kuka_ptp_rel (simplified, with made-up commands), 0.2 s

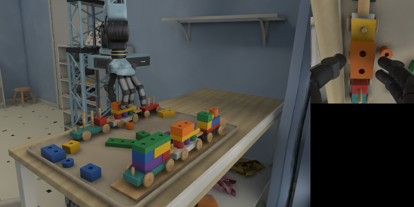R joints 41 29 -3 126 7 24 -46, 444 -357 107, 4 -1 -100, 100 -6 4, 57, tips 0 -41 176, 30 96 171, 0 39 178, -30 38 178. Torso joints 485. Base. Camera 1096 -1063 357, -54 80 -26, 82 57 2

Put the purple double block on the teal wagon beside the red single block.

PTP_REL {A1 -0.03, A2 -0.08, A3 -0.03, A4 -0.03, A5 -0.01, A6 0.12, A7 0.02}
GRIP(56.7)
SET_index({index_x 0.0, index_y 4.2, index_z -1.6})
